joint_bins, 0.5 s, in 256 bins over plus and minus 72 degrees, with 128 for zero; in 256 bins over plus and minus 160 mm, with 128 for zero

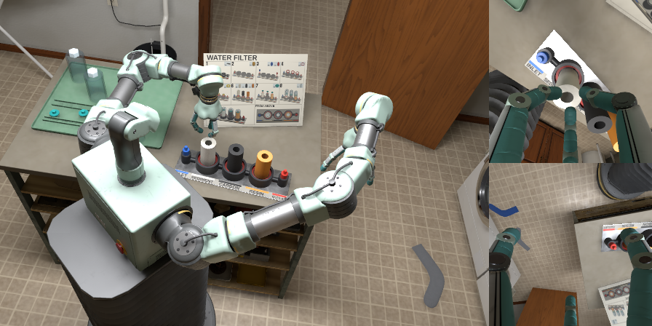R joints 117 31 -108 60 -111 122 74, 599 -284 321, 0 0 -100, 0 100 0, 142, tips 0 -82 147, 71 41 147, -71 41 147. L joints 85 42 -72 117 -134 131 47, 434 188 182, -1 -1 -100, 94 35 -1, 28, tips 0 22 146, 19 -11 145, -19 -11 146. Torso joints 380. Base. Camera -267 -609 1321, 48 41 -78, 73 -68 9

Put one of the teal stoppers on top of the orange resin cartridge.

128 128 128 128 128 128 128 255 128 128 128 128 128 128 128 128 128 128 164 129 141 135 124 109 34 128 127 128 127 129 127 128 128 127 128 128 128 128
